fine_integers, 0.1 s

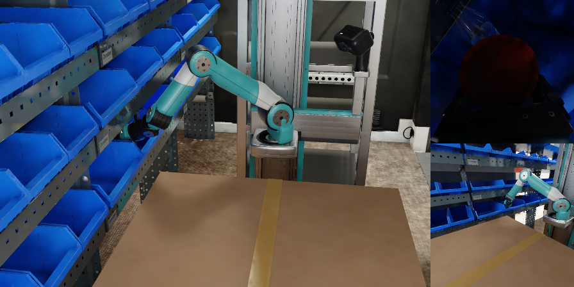R 312 -689 669, -33 -83 -45, -78 51 -37, 82. Camera 2025 8 1454, -90 -17 -41, -18 98 -1
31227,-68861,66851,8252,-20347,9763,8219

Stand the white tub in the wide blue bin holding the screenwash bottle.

30599,-69520,65453,9543,-19647,8698,7276
